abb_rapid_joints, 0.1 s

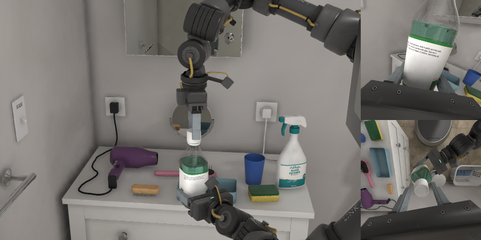R joints 115 24 -116 107 -68 17 157, 512 -184 349, 0 1 -100, -24 97 1, 54. L joints 33 5 -83 77 21 -4 35, 516 -187 171, 57 -82 -4, -82 -57 0, 67. Torso joints 920. Camera 412 950 800, 11 -93 -35, -99 -12 0
T_ROB_R: MoveAbsJ [114.7,23.7,-115.9,106.6,-68.5,17.5,157.0], vmax, fine, tool0;
T_ROB_R: g_MoveTo 53.6;
T_ROB_L: MoveAbsJ [32.8,4.6,-83.2,77.1,21.0,-4.2,35.1], vmax, fine, tool0;
T_ROB_L: g_MoveTo 67.1;
Set_torso [920.1];

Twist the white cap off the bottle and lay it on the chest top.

T_ROB_R: MoveAbsJ [113.5,23.6,-116.1,106.9,-68.1,16.0,157.4], vmax, fine, tool0;
T_ROB_L: MoveAbsJ [32.7,4.6,-83.2,77.3,21.1,-4.2,35.0], vmax, fine, tool0;
T_ROB_L: g_MoveTo 64.6;
